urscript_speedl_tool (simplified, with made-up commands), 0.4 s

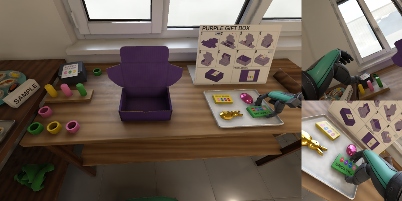R 531 481 366, 0 100 1, -15 -1 99, 50, tips 15 14 124, 24 79 126, 6 79 125, -10 41 57, -21 40 52. L -429 238 221, 25 52 81, 5 83 -55, 55, tips 15 -12 124, 21 -82 126, 4 -82 126, -13 -83 121, -27 -85 109. Base. Head -3 40. Camera 501, 1 75 66, 100 -1 0

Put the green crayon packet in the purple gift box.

right: speedl(in_tool([0.003, 0.001, -0.091, 0.00, 0.00, -0.01]), a=5)
right: rq_move(163)
right: set_thumb([0.000, 0.000, 0.000])
right: set_index([0.000, 0.000, 0.000])
right: set_middle([0.000, 0.000, 0.000])
right: set_ring([0.000, 0.000, 0.000])
right: set_little([-0.001, 0.003, -0.003])
left: speedl(in_tool([0.000, 0.000, 0.000, 0.00, 0.00, 0.00]), a=5)
left: rq_move(107)
left: set_thumb([0.000, 0.000, 0.000])
left: set_index([0.000, 0.000, 0.000])
left: set_middle([0.000, 0.000, 0.000])
left: set_ring([0.000, 0.000, 0.000])
left: set_little([0.000, 0.000, 0.000])
set_base([0.000, 0.000, 0.000])
set_head([0.00, 0.00])
